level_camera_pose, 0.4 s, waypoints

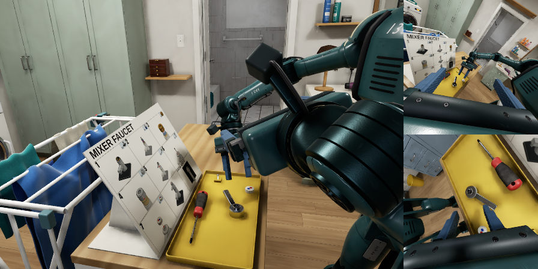R 95 414 738, 9 84 -54, -82 37 44, 56. L 87 126 375, -10 19 98, 93 -33 17, 110. Base. Camera 508, -1 36 93, 100 3 0
R524604435509584446418537544056 L522532344490519598593467517110 B500500500

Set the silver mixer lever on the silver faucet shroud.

R522607421488584447403501522056
